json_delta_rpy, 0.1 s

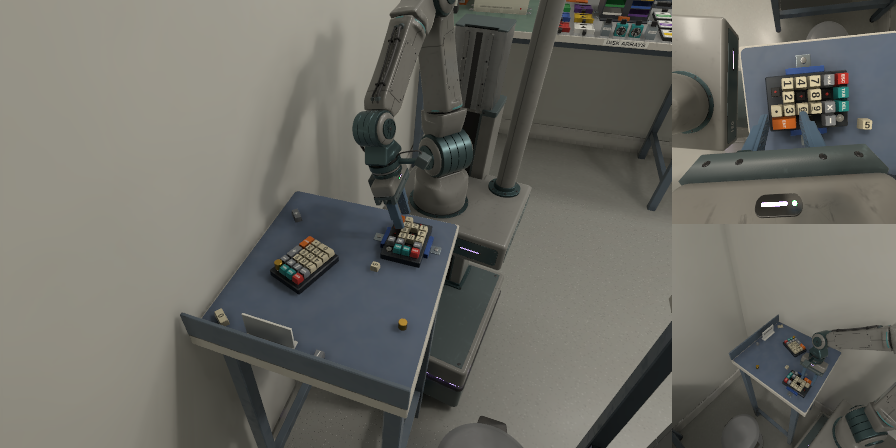R 333 -3 896, -5 31 -95, 99 15 0, 43. Base. Camera 1063 278 1563, -63 -40 -66, -50 86 -4

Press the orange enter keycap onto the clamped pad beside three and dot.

{"arm": {"grip": 0.44}}
